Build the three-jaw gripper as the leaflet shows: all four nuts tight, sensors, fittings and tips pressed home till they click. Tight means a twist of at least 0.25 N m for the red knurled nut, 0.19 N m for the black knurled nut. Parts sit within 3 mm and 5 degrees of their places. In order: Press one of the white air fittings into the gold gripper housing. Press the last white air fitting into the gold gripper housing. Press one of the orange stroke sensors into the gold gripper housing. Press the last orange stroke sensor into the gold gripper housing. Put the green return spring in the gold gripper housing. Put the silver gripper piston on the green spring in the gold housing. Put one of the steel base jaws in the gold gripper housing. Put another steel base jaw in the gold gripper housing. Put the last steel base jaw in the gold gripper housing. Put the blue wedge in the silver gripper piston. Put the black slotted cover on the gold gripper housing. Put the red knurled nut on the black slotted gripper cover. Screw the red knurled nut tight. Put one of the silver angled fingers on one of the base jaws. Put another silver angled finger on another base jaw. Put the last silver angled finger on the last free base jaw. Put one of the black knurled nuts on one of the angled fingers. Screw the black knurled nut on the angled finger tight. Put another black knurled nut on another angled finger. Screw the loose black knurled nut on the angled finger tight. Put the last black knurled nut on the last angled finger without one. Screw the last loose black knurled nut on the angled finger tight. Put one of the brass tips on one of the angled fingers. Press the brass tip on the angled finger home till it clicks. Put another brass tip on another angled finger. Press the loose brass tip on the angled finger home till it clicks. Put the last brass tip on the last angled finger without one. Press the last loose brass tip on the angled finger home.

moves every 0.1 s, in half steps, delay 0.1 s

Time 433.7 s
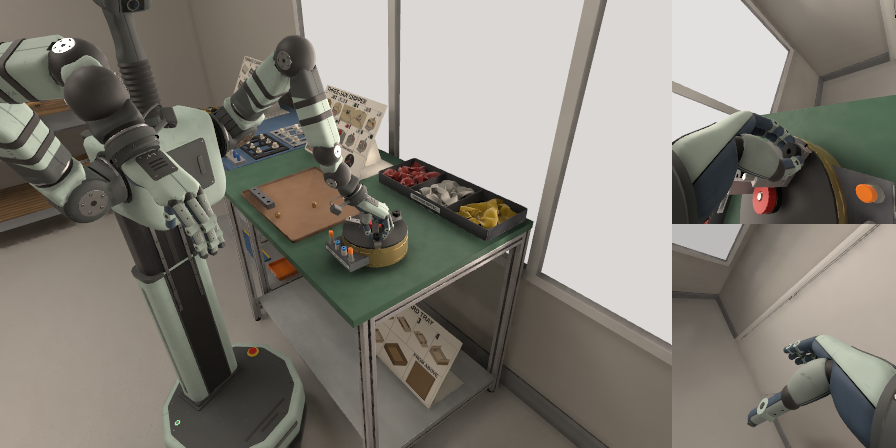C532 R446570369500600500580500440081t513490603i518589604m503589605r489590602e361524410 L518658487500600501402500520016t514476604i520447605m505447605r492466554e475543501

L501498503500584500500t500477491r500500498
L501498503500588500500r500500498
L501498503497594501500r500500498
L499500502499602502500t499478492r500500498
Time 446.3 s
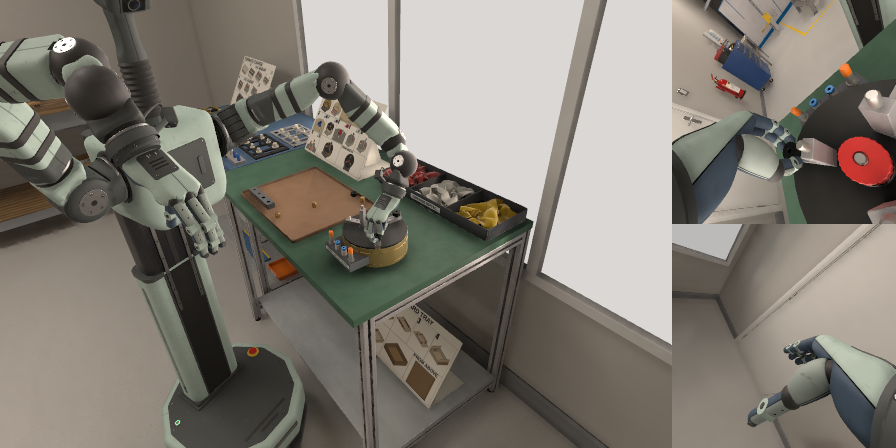C532 R446570369500600500580500440081t513490603i518589604m503589605r489590602e361524410 L518658487500600500570500572017t513476604i520446605m504446605r492464547e493563521

L497498501500482500500i500499500
L499498502500464500500t501500500i500499500m500499499
L499498502500444500500t501501500i500498500m500499500
L497498501500422500500t501504500i500495500m500496500
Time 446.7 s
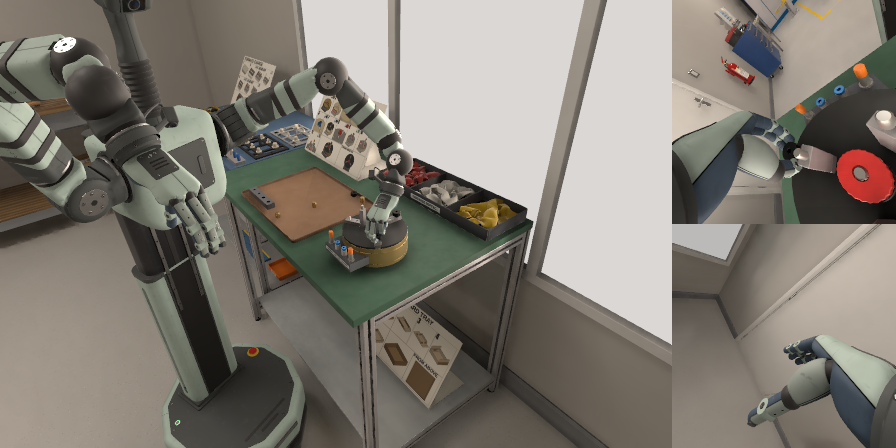C532 R446570369500600500580500440081t513490603i518589604m503589605r489590602e361524410 L518658487500600500553500585021t513477604i520444605m504444606r492465548e492561523

L498498499500404500500t500503500
L497498501500392500500r500500501
L497498501501390498500i500499500r500501504
L497500501501390498500r500501504
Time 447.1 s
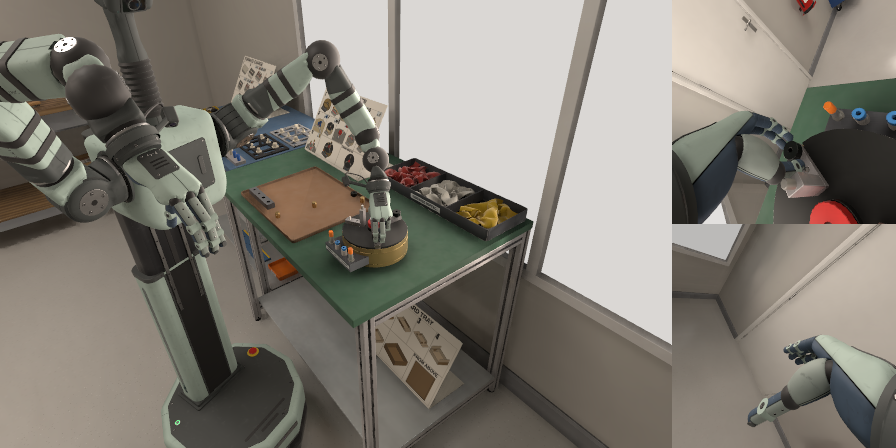C532 R446570370500600500580500440081t513490603i518589604m503589605r489590602e361524410 L518658487499600500482500598027t513480604i520440605m504440606r492465548e488552528

L498498499500394500500t500501500m501500500r500501504
L498498499500400500500r500500503
L498498499501408498500r500500503e475482429
L498498499501416498500i500501500
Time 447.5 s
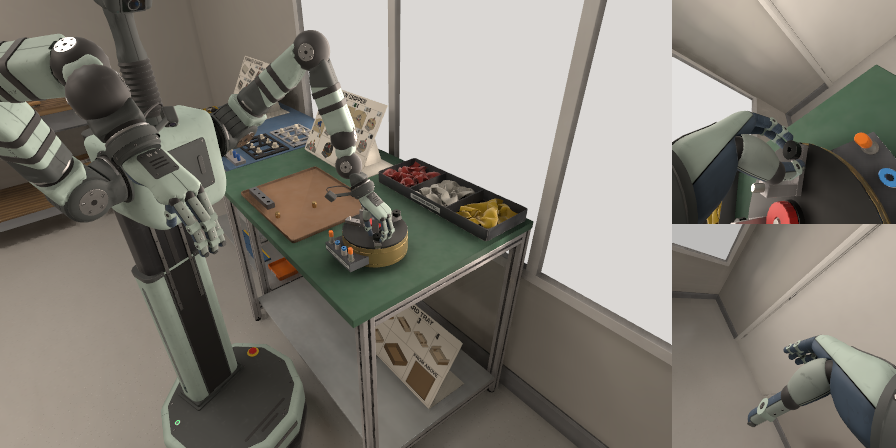C532 R446570370500600500580500440081t513490603i518589604m503589605r489590602e361524410 L518658488499600500418499558028t513481604i520440605m505440606r492466553e482544522

L498498499500418500500r500500502
L498500499500418500500
L501498498500418500500
L500500500500426500500
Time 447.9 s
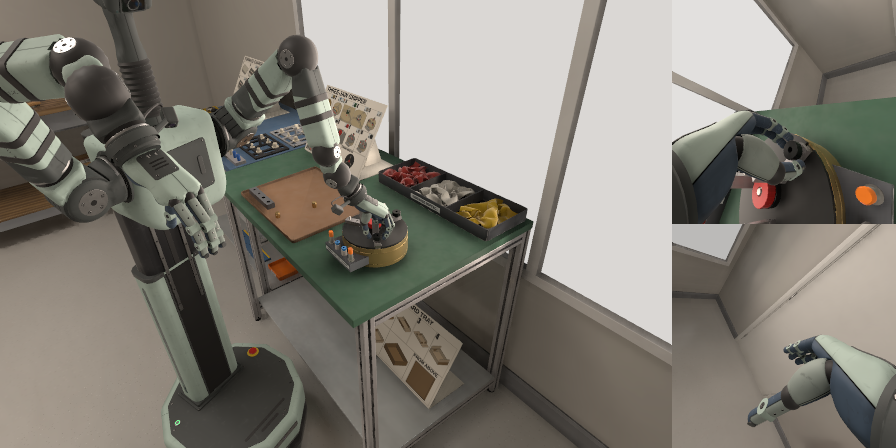C532 R446570369500600500580500440081t513490603i518589604m503589605r489590602e361524410 L518658487500600500400500493028t513481604i520441605m505440606r492466555e474544499

L498500499502438501500
L498500499502466501500
L497500501500488500500
hold
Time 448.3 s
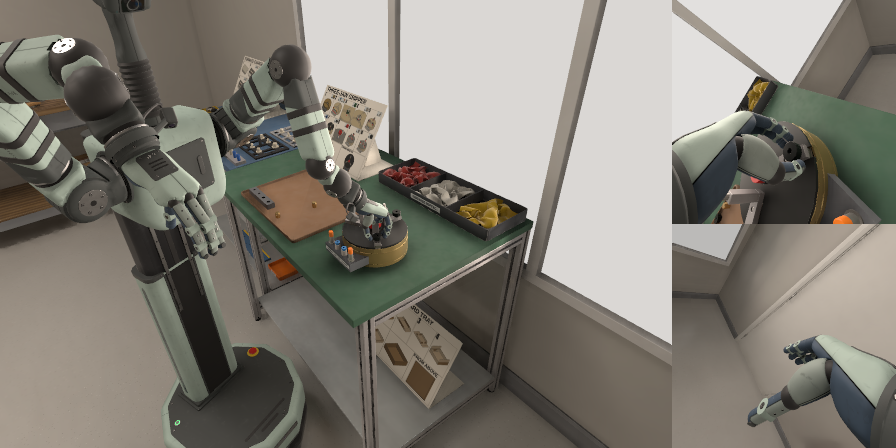C532 R446570369500600500580500440081t513490603i518589604m503589605r489590602e361524410 L518658487500600500407500464028t513481604i520441605m505440606r492466555e472547493

hold
hold
L499498502500504500500t500498501i500503500m500504500
L502498501500510500500t500496501i500505500m500506500
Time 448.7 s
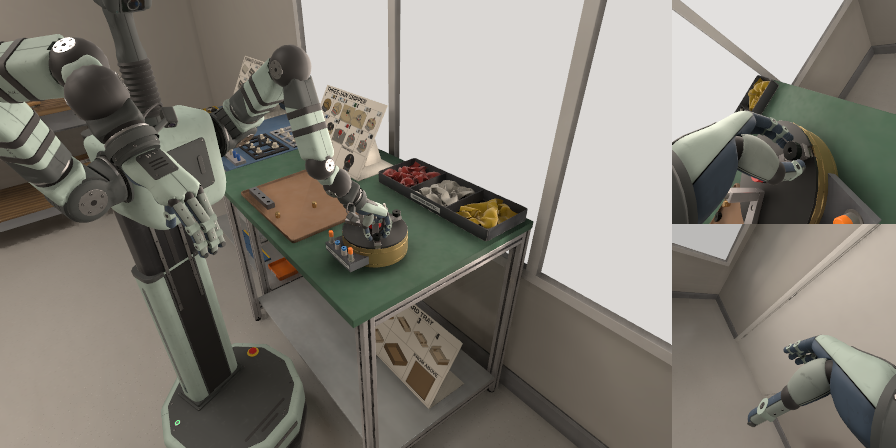C532 R446570369500600500580500440081t513490603i518589604m503589605r489590602e361524410 L518658487500600500407500464028t513481604i520441605m505440606r492466555e472547493

L501500503501518498500t500496500i500505500
L499500502501526498500t500495500i500505500m500505500
L497498501500542500500t500495499i500502500m500502499
L499500504499558502500t501486496i499506498m500507497r500500498
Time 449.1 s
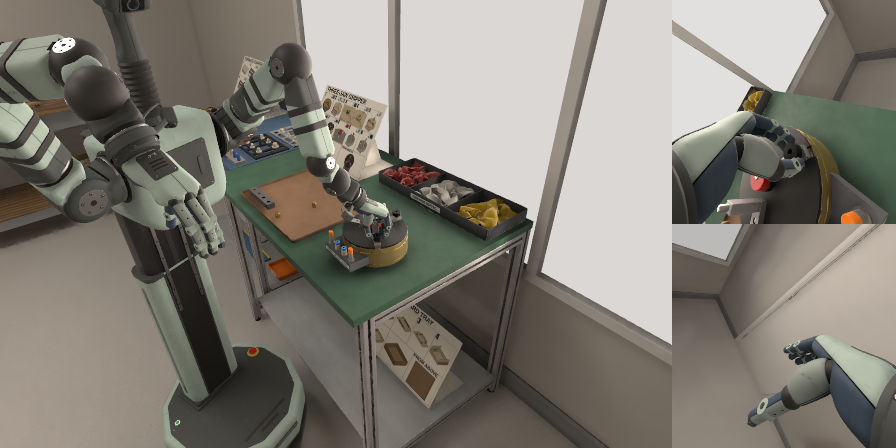C532 R446570369500600500580500440081t513490603i518589604m503589605r489590602e361524410 L518658487501600501401501485019t513478605i520446606m505445606r492466555e473545496

L499500504499572502500t501478492i498510496m499511495e523488558
L499500504498580499500t501476491i498511496m499512495r500500497
L499498502498580499500t500476491i498512496m499513495
L499498502500582500500r500500498
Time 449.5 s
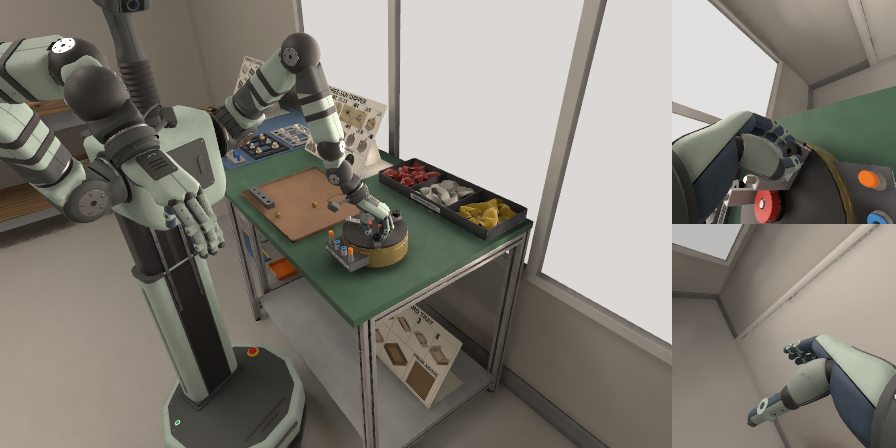C532 R446570369500600500580500440081t513490603i518589604m503589605r489590602e361524410 L518658487500600500406500534016t515475604i520446605m504446605r492466553e477543507

L499498502500582500500r500500498
L499498502498590499500r500500498
L499498502498602499500t499478491m501511495r500500498
L499500502500610500500t499479492i499511496r500500498
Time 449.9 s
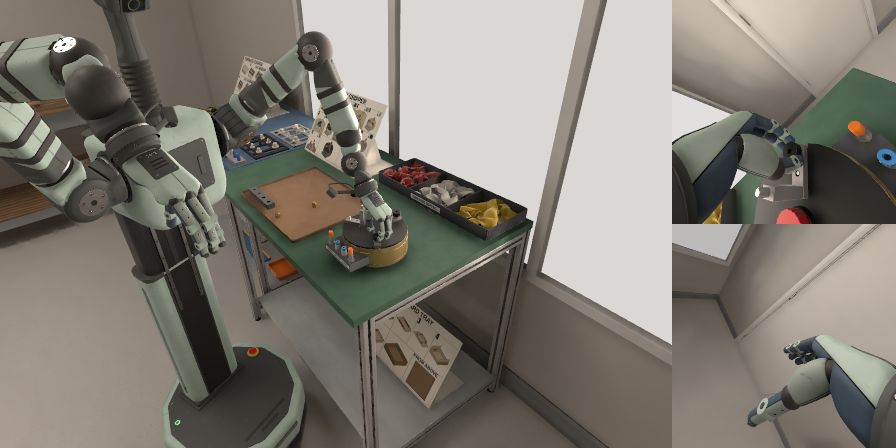C532 R446570369500600500580500440081t513490603i518589604m503589605r489590602e361524410 L518658487500600500446500584016t515475604i520446605m504447605r492466551e484546525

L500500500500614500500t498480493r500500498
L497498501500612500500i499510497m500510496r500499498
L497498501500612500500t498481493
L497500501502600501500i498509497r500499499
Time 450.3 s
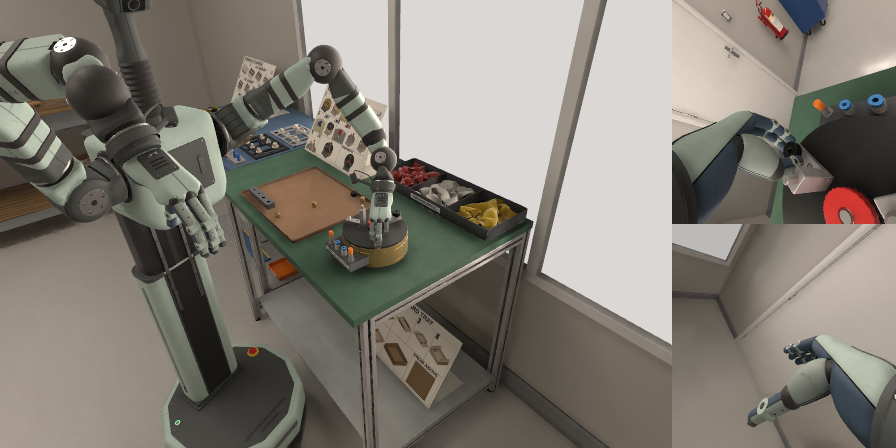C532 R446570369500600500580500440081t513490603i518589604m503589605r489590602e361524410 L518658487501600500526500597016t513475604i521447605m505447605r492465548e489554527

L497498501502582501500t499482494r500499499
L497498501502550501500t499483494i498508497m500509496
L497500501500520500500
L497498501500504500500
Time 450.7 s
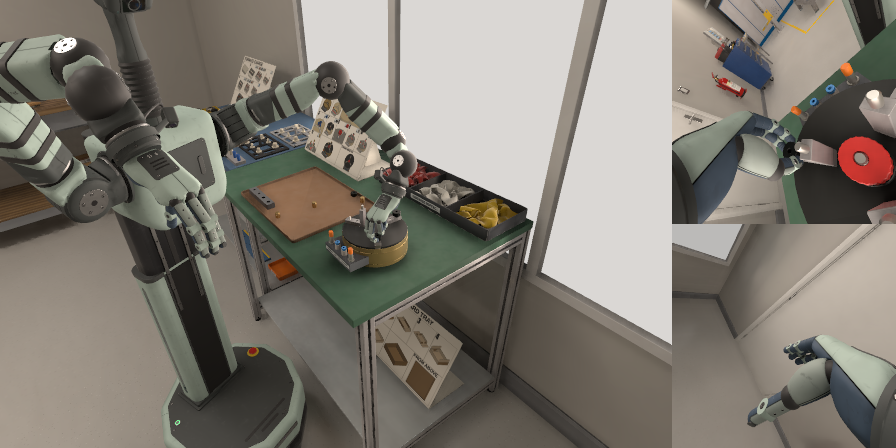C532 R446570369500600500580500440081t513490603i518589604m503589605r489590602e361524410 L518659487500600500570500572016t513475604i521447605m504447605r492464547e493563521

hold
Lt500481493i498510497m500511495
hold
L497498501
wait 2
L497496501t500486496i498507498m500508497
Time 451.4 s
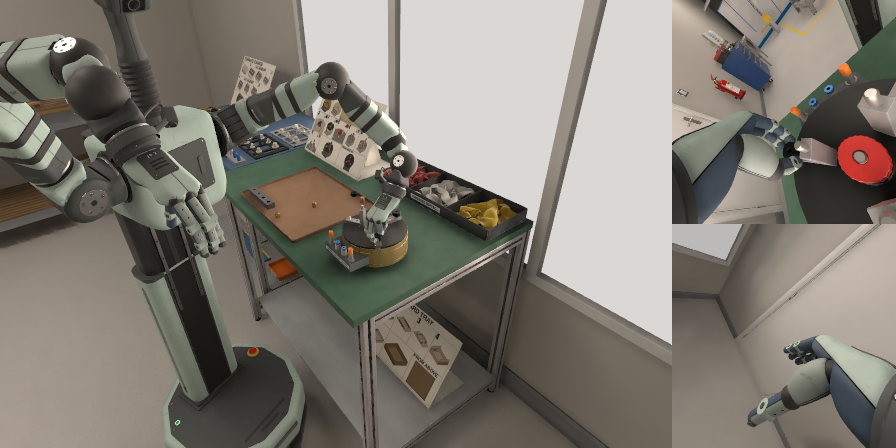C532 R446570369500600500580500440081t513490603i518589604m503589605r489590602e361524410 L518659487500600500570500571016t513475604i520447605m504446605r492464547e493563521

L497496501500498500500t500496499i500502499m500502499
L497498501500488500500t500501500i500499500m500499500
L497498501500476500500
L497498501500456500500t500501500i500499500
L497498501500436500500i500499500m500499500
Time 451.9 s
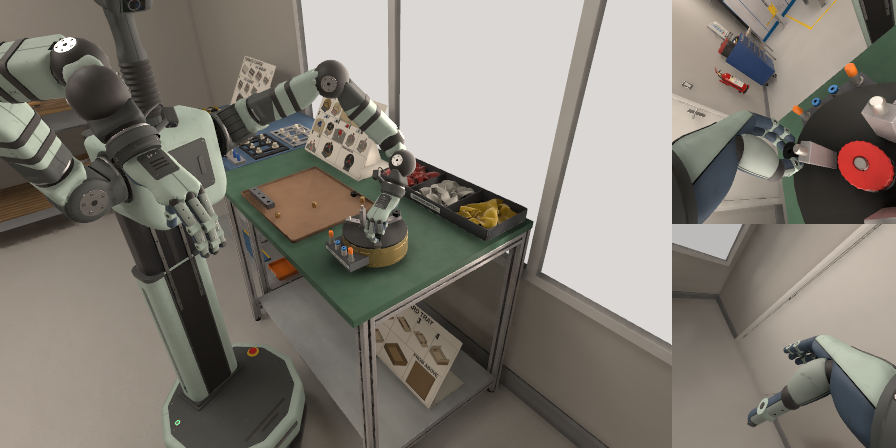C532 R446570369500600500580500440081t513490603i518589604m503589605r489590602e361524410 L518658487500600500563500577019t512477604i521445605m504445606r492464547e493562522

L498498499500414500500t500503500i500497500m500497500
L498498499500396500500t501504500i500496500m500496500
L496498501500390500500t501504500i500497500
L497498501500390500500r500501502
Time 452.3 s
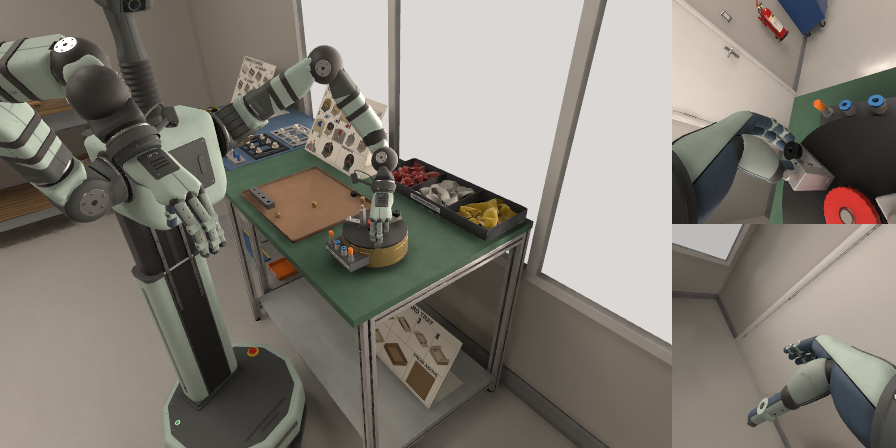C532 R446570370500600500580500440081t513490603i518589604m503589605r489590602e361524410 L518658487500600500506500600025t512479604i521442605m504442606r492464547e489553527

L498498499501394498500t500501500i499500500m501499500r500501504
L498498499501396498500r500501504
L500498500500402500500t500499500r500501505e475478441
L500498500500414500500r500501504
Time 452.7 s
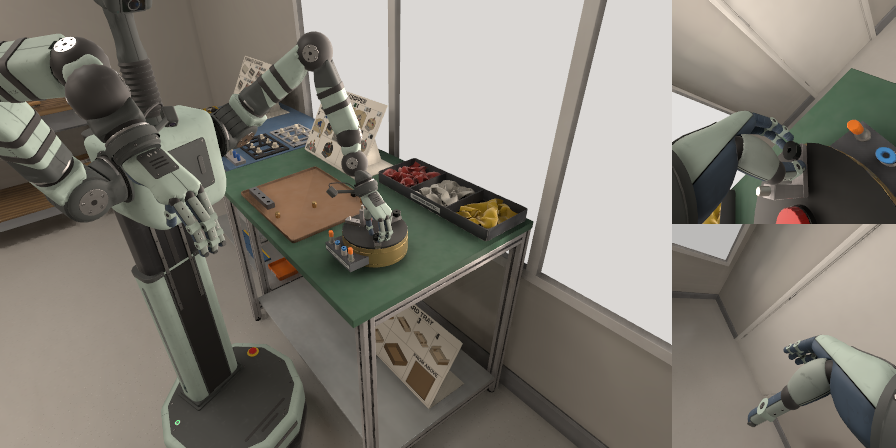C532 R446570370500600500580500440081t513490603i518589604m503589605r489590602e361524410 L518658487500600500431500573029t513482604i520441605m505440606r492465550e483545524

L498496499501418498500r500501504e470494408
L498498499501418498500
L498500499500418500500
L498500499500420500500
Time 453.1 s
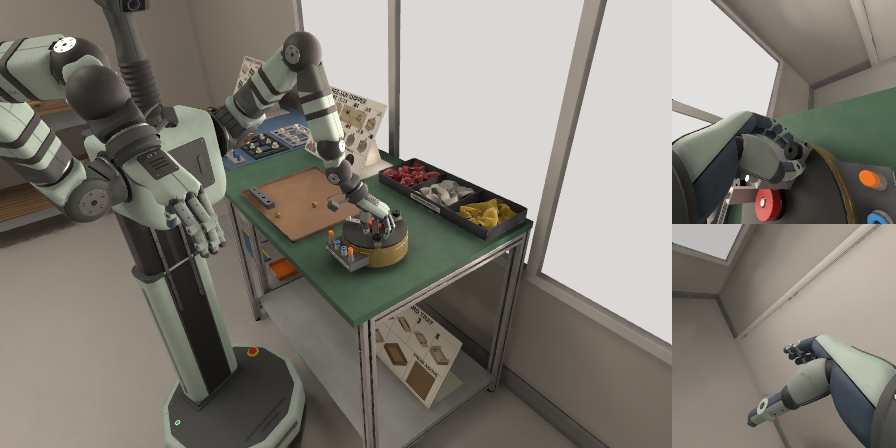C532 R446570369500600500580500440081t513490603i518589604m503589605r489590602e361524410 L518658487500600500402500518028t513481604i520441605m505440606r492466555e477543506

L500498500500428500500
L499500502500446500500
L499500502500476500500
hold
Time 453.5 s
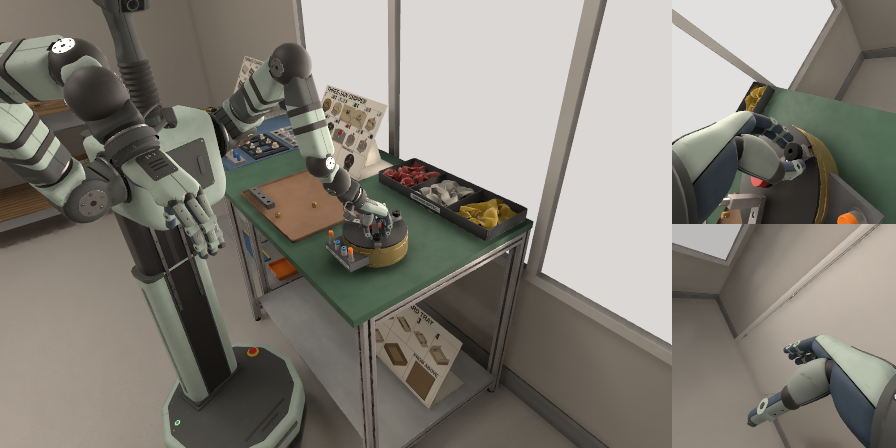C532 R446570369500600500580500440081t513490603i518589604m503589605r489590602e361524410 L518658487500600500405500467028t513481604i520441605m505440606r492466555e472546494

hold
L497500501500500500500
hold
hold
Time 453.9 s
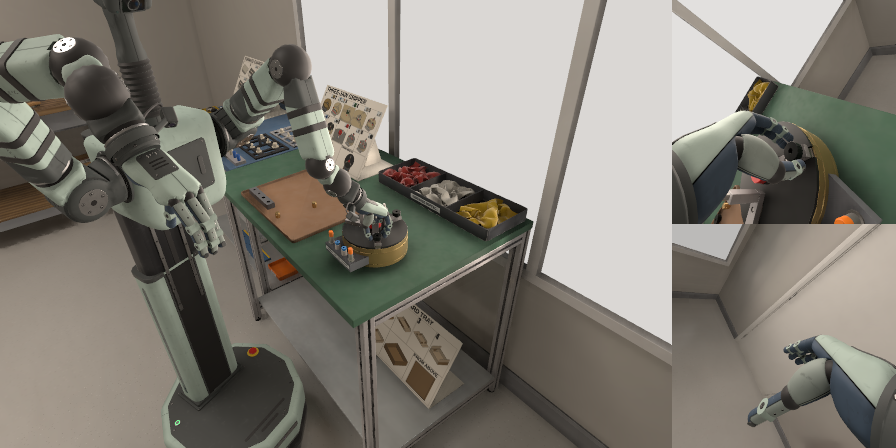C532 R446570369500600500580500440081t513490603i518589604m503589605r489590602e361524410 L518658487500600500406500465028t513481604i520441605m505440606r492466555e472547493

L499498502
hold
L501500504
L501500504
